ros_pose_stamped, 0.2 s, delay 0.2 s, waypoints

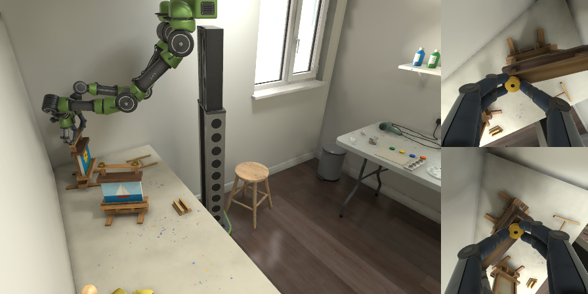R 662 -61 301, 0 0 -100, -78 -63 0, 16, tips 0 -17 144, 12 15 146, -12 17 146. L 668 85 299, 1 0 -100, -41 -91 -1, 16, tips 0 16 144, 12 -17 146, -12 -17 146. Base. Camera 284 1533 955, -26 -84 -47, -96 28 1
right_pose: {position: {x: 0.6621, y: -0.0609, z: 0.3013}, orientation: {x: -0.903, y: 0.430, z: 0.002, w: 0.000}}
right_gripper: {position: 0.0157}
right_thumb: {thumb_x: 0.0000, thumb_y: -0.0166, thumb_z: 0.1443}
right_index: {index_x: 0.0115, index_y: 0.0155, index_z: 0.1458}
right_middle: {middle_x: -0.0115, middle_y: 0.0168, middle_z: 0.1462}
left_pose: {position: {x: 0.6679, y: 0.0851, z: 0.2987}, orientation: {x: -0.977, y: 0.211, z: -0.005, w: 0.003}}
left_gripper: {position: 0.0159}
left_thumb: {thumb_x: 0.0000, thumb_y: 0.0160, thumb_z: 0.1444}
left_index: {index_x: 0.0115, index_y: -0.0169, index_z: 0.1463}
left_middle: {middle_x: -0.0115, middle_y: -0.0171, middle_z: 0.1459}
base: {forward: 0.0000, left: 0.0000, turn_left: 0.000}

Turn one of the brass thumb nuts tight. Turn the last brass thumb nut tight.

right_pose: {position: {x: 0.6624, y: -0.0617, z: 0.3016}, orientation: {x: -0.858, y: 0.514, z: -0.001, w: 0.003}}
right_gripper: {position: 0.0008}
right_thumb: {thumb_x: 0.0000, thumb_y: -0.0084, thumb_z: 0.1422}
right_index: {index_x: 0.0115, index_y: 0.0080, index_z: 0.1440}
right_middle: {middle_x: -0.0115, middle_y: 0.0083, middle_z: 0.1435}
left_pose: {position: {x: 0.6674, y: 0.0855, z: 0.2996}, orientation: {x: -0.951, y: 0.308, z: -0.001, w: 0.000}}
left_gripper: {position: 0.0012}
left_thumb: {thumb_x: 0.0000, thumb_y: 0.0110, thumb_z: 0.1426}
left_index: {index_x: 0.0115, index_y: -0.0116, index_z: 0.1451}
left_middle: {middle_x: -0.0115, middle_y: -0.0129, middle_z: 0.1448}
base: {forward: 0.0000, left: -0.0002, turn_left: 0.000}
